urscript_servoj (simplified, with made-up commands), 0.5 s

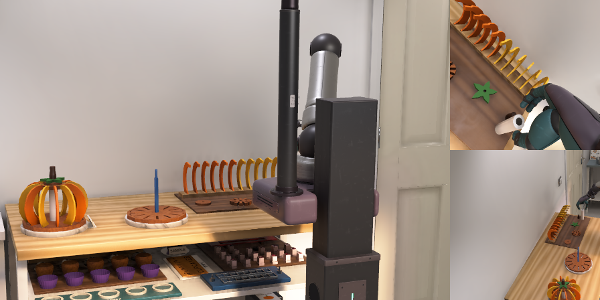R joints 31 41 3 89 49 28 -79, 604 -209 133, 0 0 -100, 99 17 0, 43, tips 15 18 124, 24 76 125, 6 76 125, -10 40 66, -22 39 60. Torso joints 771. Base. Camera -1805 968 637, 93 -34 -17, -34 -94 0
servoj([0.5474, 0.7229, 0.0509, 1.5618, 0.8589, 0.4825, -1.3859])
rq_move(142)
set_thumb([0.015, 0.018, 0.124])
set_index([0.024, 0.076, 0.125])
set_middle([0.006, 0.076, 0.125])
set_ring([-0.010, 0.040, 0.066])
set_little([-0.022, 0.039, 0.060])
set_torso([0.771])
set_base([0.000, 0.000, 0.0000])

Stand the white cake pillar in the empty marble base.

servoj([0.5857, 0.7789, 0.1017, 1.5658, 0.8882, 0.4325, -1.4595])
set_index([0.024, 0.075, 0.125])
set_ring([-0.010, 0.040, 0.065])
set_little([-0.021, 0.039, 0.059])
set_base([0.000, 0.000, 0.0001])
